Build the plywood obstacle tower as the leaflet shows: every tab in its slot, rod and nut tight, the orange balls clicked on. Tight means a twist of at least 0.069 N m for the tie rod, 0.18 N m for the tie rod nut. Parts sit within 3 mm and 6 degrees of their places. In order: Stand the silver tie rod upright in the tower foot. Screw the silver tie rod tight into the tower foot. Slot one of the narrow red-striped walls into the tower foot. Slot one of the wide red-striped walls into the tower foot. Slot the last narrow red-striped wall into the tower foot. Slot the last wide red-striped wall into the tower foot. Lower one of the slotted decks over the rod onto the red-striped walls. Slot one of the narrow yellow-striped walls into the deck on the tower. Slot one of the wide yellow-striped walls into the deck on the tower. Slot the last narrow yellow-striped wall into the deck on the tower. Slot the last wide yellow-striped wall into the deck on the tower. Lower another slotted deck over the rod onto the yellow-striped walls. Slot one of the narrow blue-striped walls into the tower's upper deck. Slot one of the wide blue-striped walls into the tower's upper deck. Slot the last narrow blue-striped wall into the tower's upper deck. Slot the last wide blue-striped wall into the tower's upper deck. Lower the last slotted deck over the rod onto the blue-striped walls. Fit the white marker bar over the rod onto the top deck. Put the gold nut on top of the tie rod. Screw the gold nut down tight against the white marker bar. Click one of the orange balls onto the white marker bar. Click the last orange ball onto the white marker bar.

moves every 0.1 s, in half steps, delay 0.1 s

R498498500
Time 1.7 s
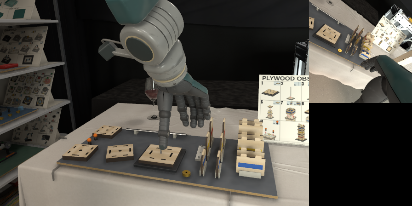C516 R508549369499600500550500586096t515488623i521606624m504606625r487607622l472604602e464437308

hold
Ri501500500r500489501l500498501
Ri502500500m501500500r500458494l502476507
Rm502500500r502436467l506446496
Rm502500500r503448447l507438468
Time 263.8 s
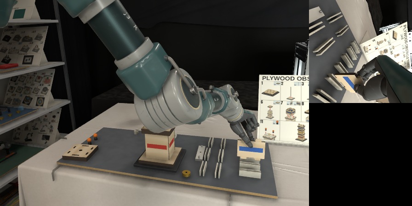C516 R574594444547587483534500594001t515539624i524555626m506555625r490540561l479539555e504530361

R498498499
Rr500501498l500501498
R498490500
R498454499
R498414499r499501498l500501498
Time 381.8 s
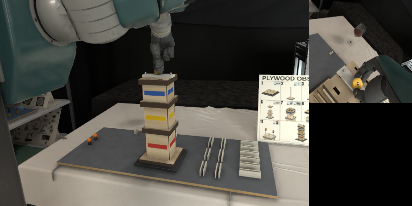C516 R502533467500600500509500600017t513530624i525563626m506561624r490543556l478542551e556466384

hold
hold
Rt512526490i496484494
R496498499500504500500
R495500497500516500500t513527490
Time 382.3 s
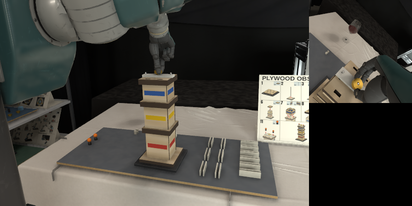C516 R502533468500600500518500598017t512530624i524562626m506562624r490543556l478542551e555466385

R495500497500524498500
R494500499500520498500
hold
Rt515527490
hold
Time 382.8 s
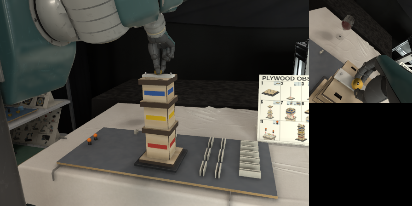C516 R502533467500600500530500595017t511530624i524562625m506562624r490543556l478542551e554465388

Rt512521493i498487495m500493497
Rt504507499i499496499m500498500
Rt500499500i500501500m500501500
Rt500499500i500502500m500501500
R495500497t501499500i500502500m500502500
Rt501498500i500502500m500502500
Rt502495500i500506500m500506500r500499501l500499501
Rt504490500i500509500m500511500l500499504
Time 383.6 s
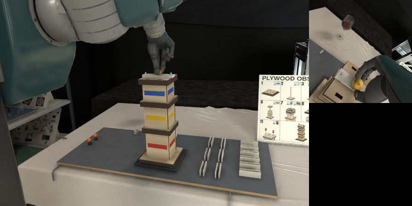C516 R501533467500600500530500595023t510527624i524565626m506565625r490543556l478542551e554465389

Rt504493500m500509500r500498506l500499503
Rt503497500m500504500r500499504l501499506
Rr500498507l501499504
Rl500500503
Rr500499504l500500502
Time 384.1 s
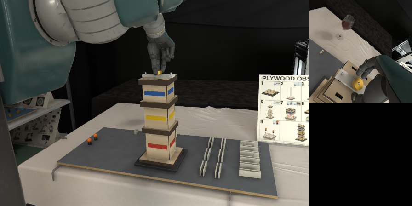C516 R501533467500600500530500595040t515519624i524574626m506574625r490541562l478540557e554465389

Rl501500501
R498494499
R498470499r500500501l501500501e499484488
R498448499
R496456499
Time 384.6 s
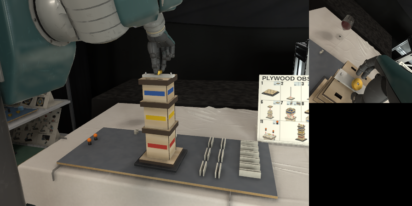C516 R502531467500600500530500595039t515520624i524574626m506574625r490540566l479540559e554464388

hold
hold
hold
hold
hold
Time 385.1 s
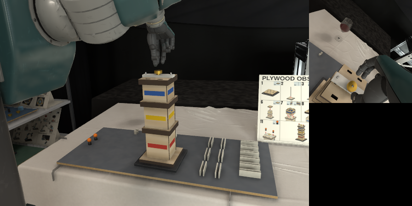C516 R502526467500600500530500595039t515520624i524574626m506574625r490540566l479540560e553461387

R463498525500494500500t500505501i499494500m500496501
R428500554500490500500
R410508571500486500500t500505500m500496500e452478600
R409514569500486500500t500504499i500497499e450486592
R413526557500486500500t500501500i501500500m500498500e447500589
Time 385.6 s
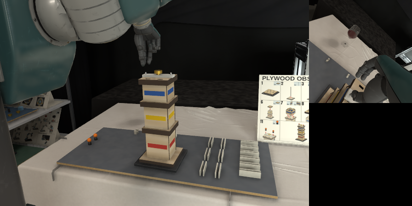C516 R488527479500600499523500597029t515525625i523568626m506570625r490540566l479540560e547458401

R415538549502486500500e448514584
R419552542502486501500t500499500i500501500e448524578
R422564537502488501500
R427576530500488500500
R428580525500486500500
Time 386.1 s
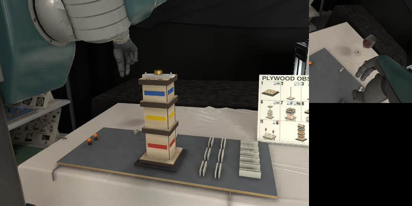C516 R465542491500600499510501599028t515525624i524568625m506568626r490540566l479540560e530464426

R431582522502486500500e452552557
R431582520502488501500e450552551
R431582520502488501500
R431582522500488500500
R432582524500488500500e451584536
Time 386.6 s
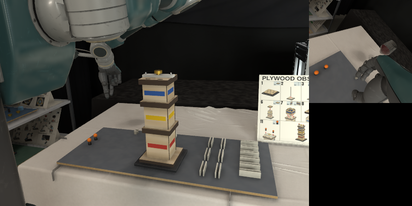C516 R447564497500600499498501600028t515525624i524568625m506568626r490540566l479540560e516479440

R431582522502488500500
R433582522502486500500
R433580522502486500500
R435584521502488500500
R439586521502490501500e436584509
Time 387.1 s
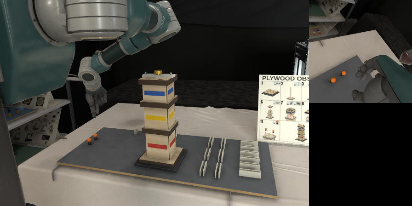C516 R431583503500600499488501599028t515525624i524568625m506568626r490540566l479540560e504495446

R450594516502492501500e453606491
R467592510500494500500e464614478
R486562503e480580478
R498524500
hold
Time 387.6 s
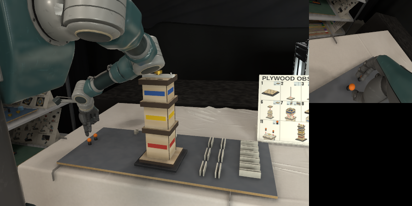C516 R422603506499600499482501598028t515525624i524568625m506568626r490540566l479540560e493518444

R502500500502500500500
hold
hold
R500512498e500520492
R500526498e496538484
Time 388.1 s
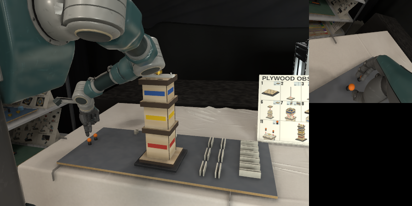C516 R422604506499600500482500598028t515525624i524568625m506568626r490540566l479540560e493520443

R499532496e494540483
R499528496e494532485
R500524498e493528487
R500520498e493524489
R500512500e496516493
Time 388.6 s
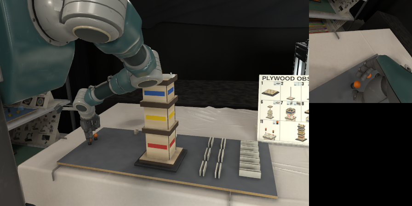C516 R422610506500600500482500598028t515525624i524568625m506568626r490540566l479540560e492528440

R498504499
hold
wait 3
R501500498
hold
hold
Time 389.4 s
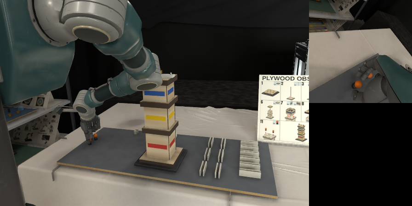C516 R422611506499600500482500598028t515525624i524568625m506568626r490540566l479540560e491530439

hold
Rt500505500i500496500m500495500
Re501506494
Ri500496500m500494500
Rt500504500i500496500m500494500
Rt500504500i500496500m500494500
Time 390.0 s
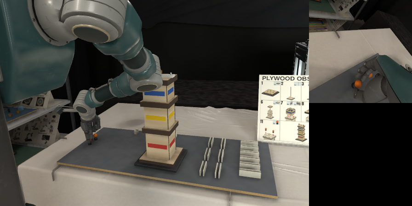C516 R422611506499600500482500598019t515530624i524564625m506563626r490540566l479540560e491530438

Rt500504500i500496500m500494499
Rt500499500i500495500m500499499
Ri500495500
Ri500495500
Rt500506499i500500499m500498500
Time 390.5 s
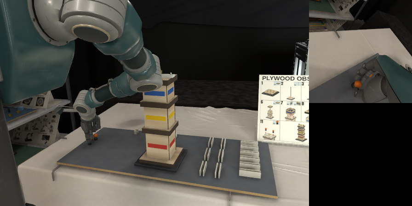C516 R422611506499600500482500598014t515530625i524558626m506559625r490540566l479540560e491530438

Rt501511498i499499499m500496499r500500498l500500498
Rt501509498i499500499m500497499r500500497
Ri499498499m500496498l500500497
Rt501507498i499496499r500500497
Rm500495498r500500497l501501498
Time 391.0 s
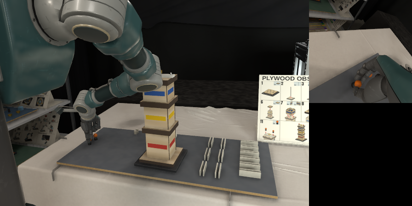C516 R423611506499600500482500598011t515533624i524559625m506559625r490540564l478540558e491530438

Rl501501498
R500494498t500508498r500500497l501501498
R500484498e507504496
R500468500r500501497l500500498e512500497
R498454499e517486502
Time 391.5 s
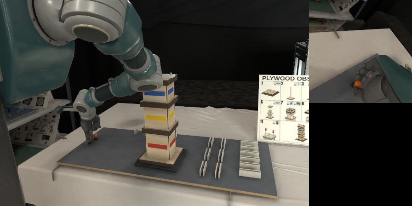C516 R423609506499600500482500598011t515532624i523559625m506558625r490540560l479541554e493531438

R498454499l500500498
R498476499
Rr500501499l500501499
R500500500
hold
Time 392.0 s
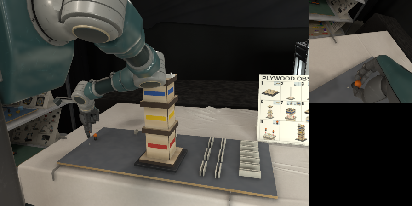C516 R423603506500600500482500598011t515532624i523559625m506558625r490541558l478541552e495528439

R500474498r500501499
R500430500
R502394500e529446518
R502384500e527436520
R507384494t500509497i500496498r499501499l500500499e528440516
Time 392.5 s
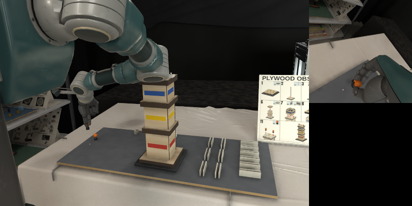C516 R423591506499600500482500598011t515532624i523559625m506558625r490542557l478542552e498522440

R514386490500504500500t500511497i500495498m500494497e533442509
R533394484498506500500
R553404479498510499500
R570414473498512499500
R576418472498514499500e563452479
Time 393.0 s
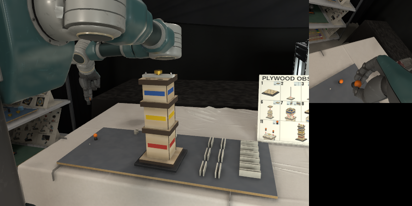C516 R432560503500600500488500599011t515533624i524558625m507558625r489543556l478542551e512506440

R578420471498514499500e562450475
R578422471500514498500
R577422470500514498500
R577422470497514497500
R576422472497514497500
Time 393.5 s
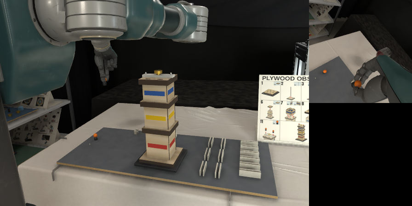C516 R453540496500600500500500600011t515533624i524558625m507558625r489543556l478542551e529494432

R576422472498516499500e552454459
R579426467498516499500
R583430462498514499500
R586440457498514499500
R589452452498516499500
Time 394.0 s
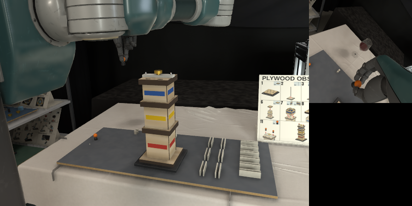C516 R472522488502600498512502599011t515533624i524558625m507558625r489543556l478542551e539486422

R590468446497516497500
R591480442499514496500e550490414
R590488438500514498500e549498404
R592496435498514499500t501509497i499497499e546502397
R582516440498514499500t501507498m499495498
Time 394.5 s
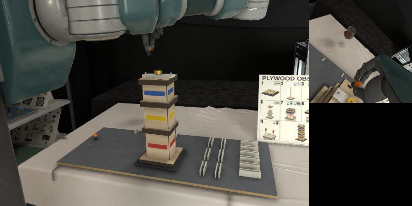C516 R496514474503600497525502597011t515533624i524558625m507558625r489543556l478542551e553483401

R570540449498512499500
R545556465498508499500
R519558483t500508498
R501544496
R496520501
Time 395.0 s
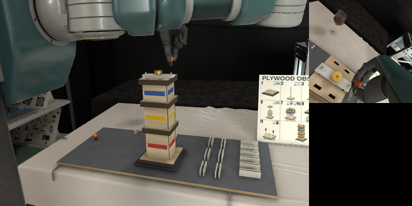C516 R512524463503600495534503594011t516532624i524558625m506558625r489543556l478542551e559488382

hold
hold
hold
R498504500498500500500
R498510500496500501500
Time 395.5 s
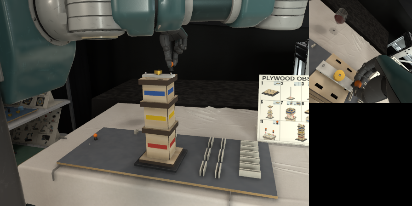C516 R512527463503600495534503594011t516532624i524558625m506558625r489543556l478542551e559489382

R498512500
R498510499
R498506499
hold
hold
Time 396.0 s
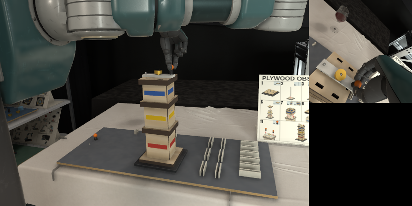C516 R512530464503600494534505594011t516532624i524558625m506558625r489543556l478542551e559490382

R496504499t500510497m500495498r500500501
R496508499t500513496i499495499m500493497
R498510499t500514496
R498508499i499494498r500500499
R498508499t501515495m499492496
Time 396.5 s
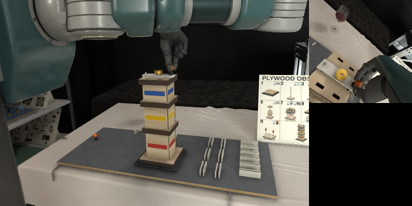C516 R512531464503600494534505594010t515533624i524558625m506558625r490543557l478542551e559490382

Rt501517494i498492497m499491495
Rt501519493m499490495
Rm500491496
Rt501519494
R498504499
R498500499
R498498499
R498496499
hold
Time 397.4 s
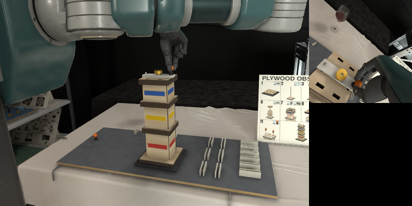C516 R512531464503600494534505594009t515533624i524558625m506557624r490543556l478542551e559490382

R498496499t501516495i499493497m499491496
Rt500512496i499494498m499493497
hold
Rt500510497i499495499m500494498
Rt500504499i499498499m500498499
Rt500499500i500501500m500501500
Rt500499500
Rt500498500i500502500m500502500
Rt500498500i500502500m500502500
Rt500495500i500506500m500507500r500499501l500499501
Rt500495500i500507500m500508500r500499502
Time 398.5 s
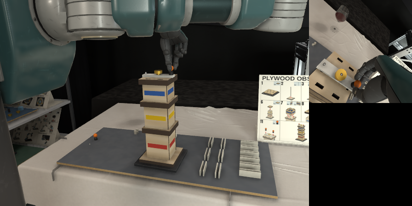C516 R512530464503600494534505594015t515530624i524561625m506560625r490543556l478542551e559490382

Rr500498506l501498505
Rm501503500r500499504l501499504
Rr501498504l501498504
Rr500498503l501499505
Rr500499503
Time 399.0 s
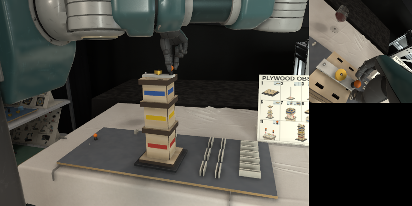C516 R512530464503600494534505594027t515526624i524568625m506568625r490541561l478539555e559490382

Ri499500500
R496494499r500500502
R487466505r500501502
R473442515
R445454536500498500500e484478563
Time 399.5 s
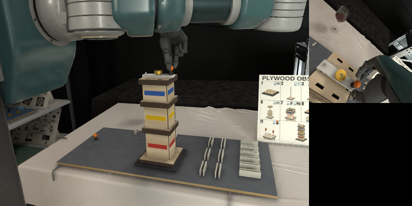C516 R512528464502600494534505594028t515525624i523568625m507568625r490539565l479539560e559489383

R420482552500496500500e474484588
R409498560502496500500
R407502561502496500500
R409510556502496500500
R409522556502494501500
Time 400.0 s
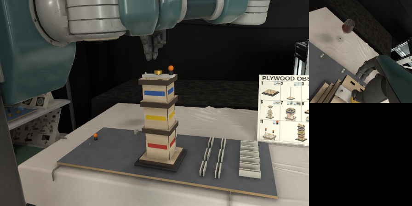C516 R493522477502600494531505595028t515525624i523568625m507568625r490540566l479539560e550486406

R414536553e446516576
R417550550502496501500e445518564
R424562545504496501500
R432572541504496501500
R436580536502496501500
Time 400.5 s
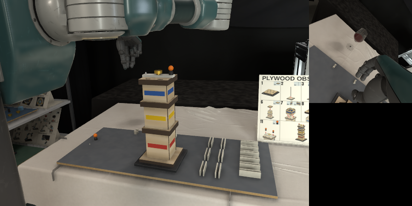C516 R470535492502600496527503596028t515525624i523568625m507568625r490540566l479539560e533493428

R438582535502496501500
R438584535502496501500
R438584535502496501500e446542531
R438584535502496501500e441540530
R438582535504496501500
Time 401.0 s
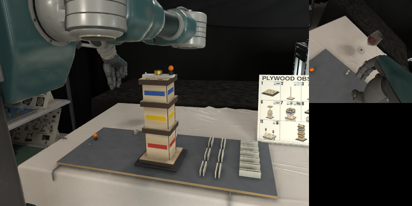C516 R454556502500600497523503597028t515525624i523568625m507568625r490540566l479539560e519504437

R438584535504496501500
R440584535502496501500
R440584535502496501500
R440584535504496499500e425540514
R442586534504496499500e418542511
